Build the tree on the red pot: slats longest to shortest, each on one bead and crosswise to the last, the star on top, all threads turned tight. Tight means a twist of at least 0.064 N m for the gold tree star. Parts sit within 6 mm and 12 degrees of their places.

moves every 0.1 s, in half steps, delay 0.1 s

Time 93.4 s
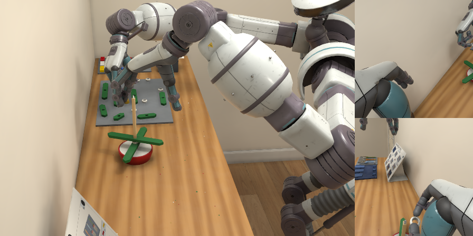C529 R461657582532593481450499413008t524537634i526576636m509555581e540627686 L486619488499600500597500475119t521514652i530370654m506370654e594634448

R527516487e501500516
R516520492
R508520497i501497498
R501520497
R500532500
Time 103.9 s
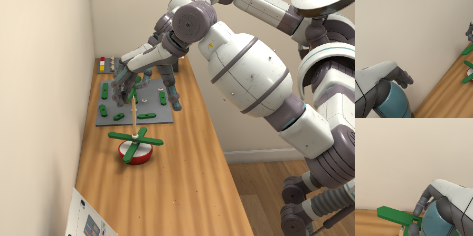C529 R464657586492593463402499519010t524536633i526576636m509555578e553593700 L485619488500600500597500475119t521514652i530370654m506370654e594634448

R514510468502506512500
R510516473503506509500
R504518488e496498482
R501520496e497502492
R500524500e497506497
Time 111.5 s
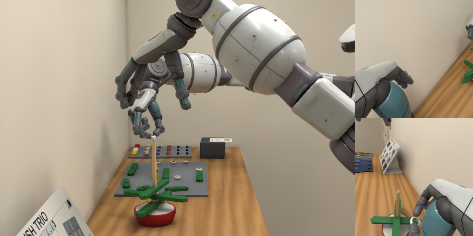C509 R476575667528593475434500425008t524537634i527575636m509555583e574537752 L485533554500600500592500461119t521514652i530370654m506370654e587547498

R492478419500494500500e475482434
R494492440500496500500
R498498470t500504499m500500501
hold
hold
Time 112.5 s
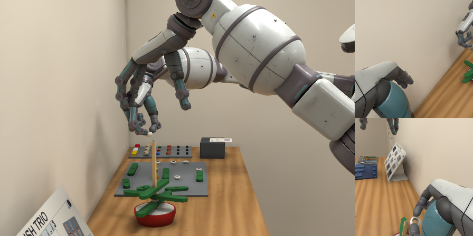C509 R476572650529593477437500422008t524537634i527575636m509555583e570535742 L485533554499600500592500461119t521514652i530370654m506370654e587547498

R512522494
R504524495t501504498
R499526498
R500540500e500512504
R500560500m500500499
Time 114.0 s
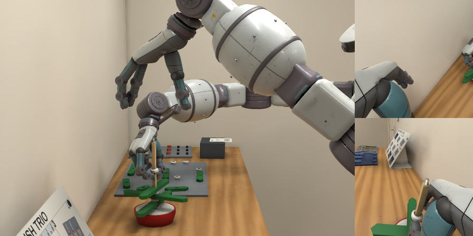C509 R479605647529593477437500422000t524543632i527570634m509556579e570552746 L485533554499600500592500461119t521514652i530370654m506370654e587547498

R500526500t501504499
R499526498499500503500i501496498
R499518498
hold
hold
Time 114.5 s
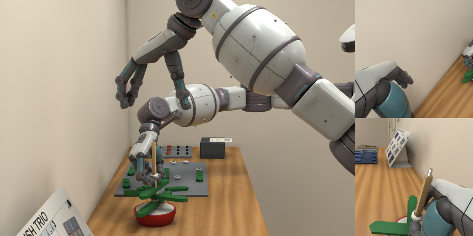C509 R479609647528593476438498422000t524543632i528569634m509556579e570556747 L485533555499600500592500461119t521514652i530370654m506370654e587547498

R500508500
Rt500502500i500498500
Rt500499500i500501500
R499504498
Rt500499500
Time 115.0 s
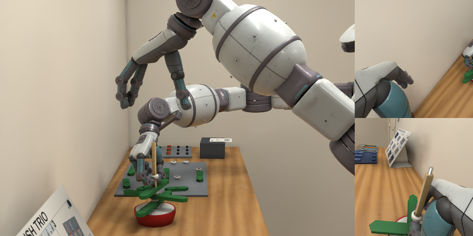C509 R479610647528593476438498422000t524543632i528570635m509556579e570556747 L485533555499600500592500461119t521514652i530370654m506370654e587547498

Rt500499500i500501500
Rt500498500i499502500
Rt500494500i499507500m500499502
Rt501489500i499511500m500499507
Rt500488501i498513501
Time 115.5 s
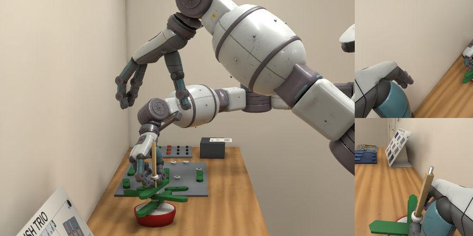C509 R479610647528593476437499422007t524537632i527575634m509555580e570556747 L485533554499600500592500461119t521514652i530370654m506370654e587547498

Rt500489501i498513501m500500507
Rt499490505i498512501m500500507
Rt497490511i498511507m500499506
R497498504t496490515i497511512
R483490515t496493513i498504511m499500502
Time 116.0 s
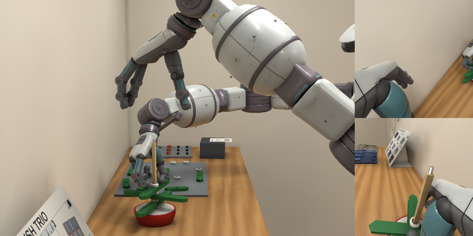C509 R479610647528593476437499422031t523522638i524593637m509555591e570556747 L485533555499600500592500461119t521514652i530370654m506370654e587547498

R469490532500502500500t496492508i499502507
R464492561499508498500t498494503i499505505m500500501e504494512
R469490588499514498500t499497501i499504503e516488539
R482492604502518499500t501499499i499502500e522488556
R492498610502520499500t501502498i500499499e531492568
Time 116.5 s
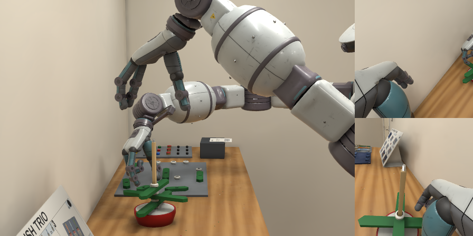C509 R472606659527593474433499426045t520513651i521602651m509554593e571554749 L485534554500600500592500461119t521514652i530370654m506370654e587548498

R494500609502522499500e533490568
R494504609501522497500e533494564
R493502607501520497500t499500500e535492559
R492504610502520499500t499500500e536494556
R492504610504522498500e532492549
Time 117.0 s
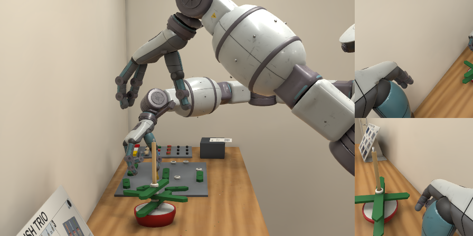C509 R470607691523593470419501441042t520515649i521601650m509554593e582552770 L485533554499600500592501461119t521514652i530370654m506370654e587548498

R494506611503522496500t501500500e533496546
R494508609501520497500e530496541
R494510609501520497500
R493510607502520499500
R493514607502520499500 L500500500
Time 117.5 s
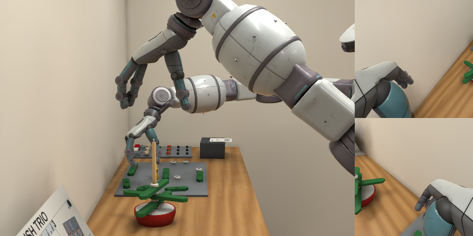C509 R468608718519593467410503457042t521515649i521601650m509554593e589551779 L485533554499600500592501461119t521514652i530370654m506370654e587548498

R493516607501520497500e525502526
R494518609501520497500e518504522
R494520607501520497500e517508520
R494522607502520499500e514510518
R493522607502518499500e510510511
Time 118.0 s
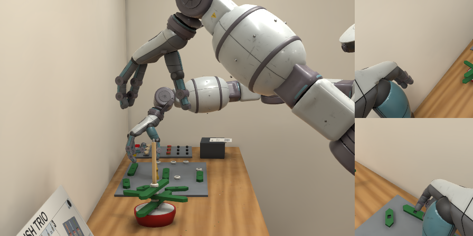C509 R466613747515592464403506474042t521515649i521601650m509554593e595554786 L485533554499600500592501461119t521514652i530370654m506370654e587547498

R493524605502518499500e504516507
R495530604501518497500e501518502
R493528605501520497500e498516496
R493530603502518499500e490520489
R493532596502516499500e484522481
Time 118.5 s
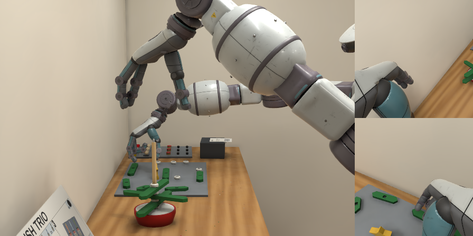C509 R465619776510592462401508492042t521515649i521601650m509554593e596558787 L485533554499600500592500461119t521514652i530370654m506370654e587547498

R495528577502514499500
R495522556504510498500
R497512529502506499500
hold
hold
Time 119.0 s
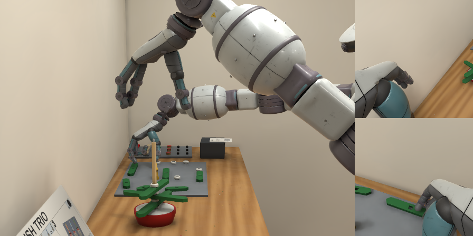C509 R463626794507592461400509503042t521515649i521601650m509554593e592563782 L485533555499600500592500461119t521514652i530370654m506370654e587547498

hold
R496504488503500501500
R493508477
R492510471501500502500
R493510474502502504500
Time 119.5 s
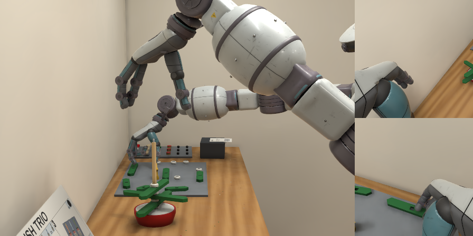C509 R463627792507592462400508503042t521515649i521601650m509554593e593563782 L485533555499600500592500461119t521514652i530370654m506370654e587547498

R496514484
R499514494
R499512498
R500510500
R506508499
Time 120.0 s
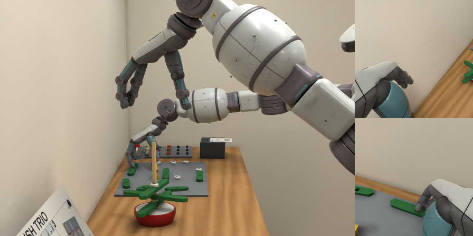C509 R462629788504593463400506504042t521515649i522601650m509554593e594564784 L485533555499600500592500461119t521514652i530370654m506370654e587547498

R511508499
R513508500
R515508499
R512508498
Ri500497500
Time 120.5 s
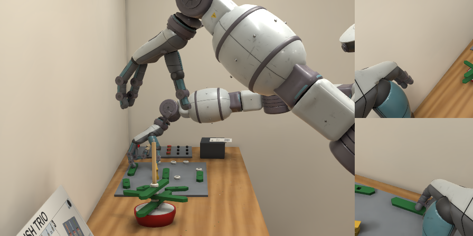C509 R464629788504593463400505504043t521515649i521604650m509554593e598563788 L485533554499600500592501461119t521514652i530370654m506370654e587547498

Ri500496500
hold
R502506499t501501497
R503494501t502505490i500497500
R501482502t503508485e492484497
R493482504499498498500t502510488e488488486
